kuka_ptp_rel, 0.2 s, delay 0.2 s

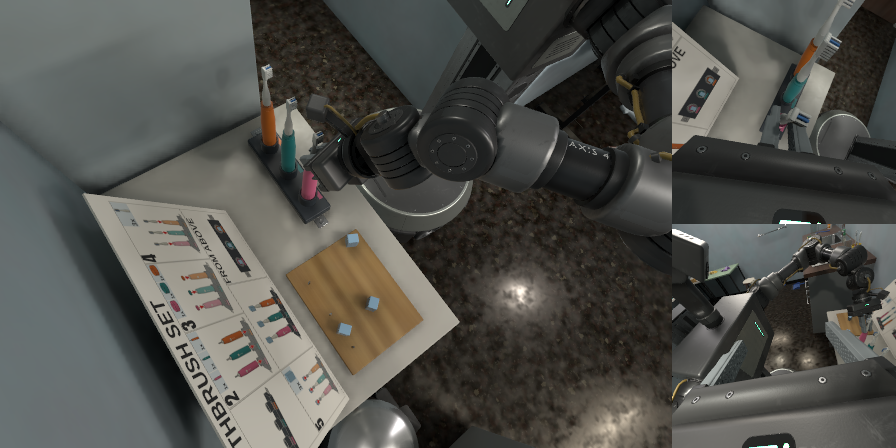R joints 94 43 -28 113 -65 53 -75, 351 -138 1288, -28 89 -35, 96 29 -5, 110. L joints 109 43 -106 104 -47 16 -91, 579 169 963, 21 -55 -81, -94 -35 -1, 12. Torso joints 633. Base. Camera 754 425 1500, -27 -24 -93, -87 49 12

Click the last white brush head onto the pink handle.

R: PTP_REL {A1 -0.01, A2 -0.01, A3 -0.06, A4 -0.05, A5 -0.02, A6 0.00, A7 -0.08}
L: PTP_REL {A1 -0.04, A2 -0.04, A3 -0.03, A4 -0.19, A5 0.01, A6 0.09, A7 -0.12}
L: GRIP(0.0)
